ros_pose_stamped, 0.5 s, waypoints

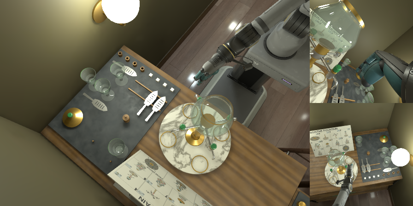R 502 -173 321, 45 -13 -89, 83 -30 46, 0, tips 17 37 67, 15 40 105, 5 36 63. Base. Camera 868 -91 1044, -27 -21 -94, -61 80 0
pose: {position: {x: 0.5020, y: -0.1735, z: 0.3213}, orientation: {x: 0.794, y: 0.559, z: 0.147, w: 0.189}}
gripper: {position: 0.0000}
thumb: {thumb_x: 0.0174, thumb_y: 0.0369, thumb_z: 0.0675}
index: {index_x: 0.0148, index_y: 0.0400, index_z: 0.1046}
middle: {middle_x: 0.0047, middle_y: 0.0364, middle_z: 0.0627}
base: {forward: 0.0000, left: 0.0000, turn_left: 0.000}

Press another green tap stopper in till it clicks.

pose: {position: {x: 0.4916, y: -0.1479, z: 0.3336}, orientation: {x: 0.884, y: 0.401, z: 0.110, w: 0.214}}
thumb: {thumb_x: 0.0183, thumb_y: 0.0376, thumb_z: 0.0672}
index: {index_x: 0.0148, index_y: 0.0399, index_z: 0.1049}
middle: {middle_x: 0.0047, middle_y: 0.0364, middle_z: 0.0626}
base: {forward: 0.0002, left: 0.0001, turn_left: 0.000}
